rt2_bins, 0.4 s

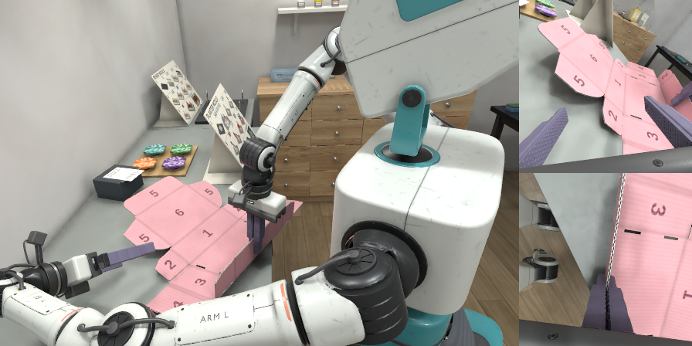R 371 31 60, 8 0 -100, 100 2 8, 2. L 589 228 82, -1 -92 -39, -81 -22 55, 122. Base. Camera -24 554 625, 51 -72 -48, -83 -56 -4

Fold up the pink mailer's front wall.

0 129 127 112 127 142 129 254 125 123 111 123 99 117 0 128 128 128
